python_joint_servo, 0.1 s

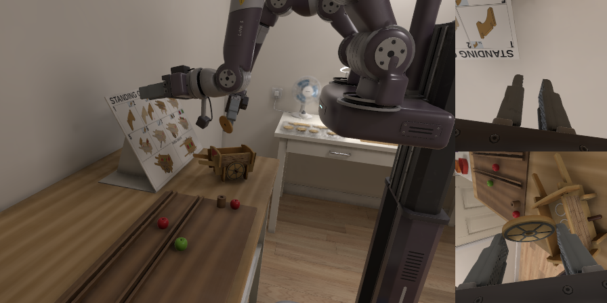R joints 5 37 38 87 -114 -55 -81, 425 -55 175, -6 76 -65, 28 -61 -74, 64. L joints 12 30 27 116 -20 -68 -9, 567 230 297, 96 -11 -26, 16 97 19, 22. Torso joints 866. Base. Camera 197 927 432, 21 -92 -33, -97 -25 7
right.servo_j([0.093, 0.637, 0.657, 1.517, -1.986, -0.956, -1.411])
right.gripper.move(0.064)
left.servo_j([0.218, 0.526, 0.477, 2.022, -0.342, -1.195, -0.156])
left.gripper.move(0.022)
torso.move(0.866)
base.move(0.000, 0.000, 0.000)

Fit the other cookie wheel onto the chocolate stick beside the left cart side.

right.servo_j([0.138, 0.691, 0.654, 1.441, -2.044, -1.003, -1.551])
right.gripper.move(0.060)
